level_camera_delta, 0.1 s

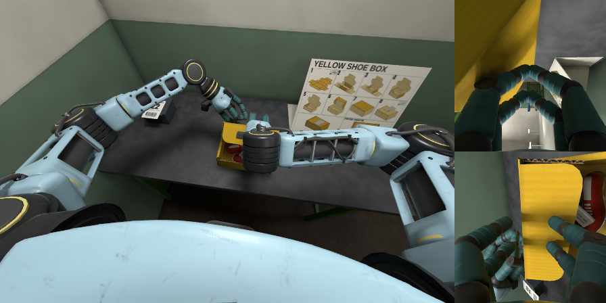R 91 390 303, 13 67 73, -12 74 -66, 42, tips 19 -28 131, 19 29 131, -19 29 131, -19 -28 131. L 51 422 390, 69 71 -12, 18 -1 98, 0, tips 18 4 131, 19 -6 131, -19 -8 129, -19 2 130. Base. Camera 587, 0 87 50, 100 0 0

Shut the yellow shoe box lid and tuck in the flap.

R497536488483500503505t500499500i500503500m500503500r500499500 L495515477499501500500t500479487i500531478m500526484r500473481 B500500500
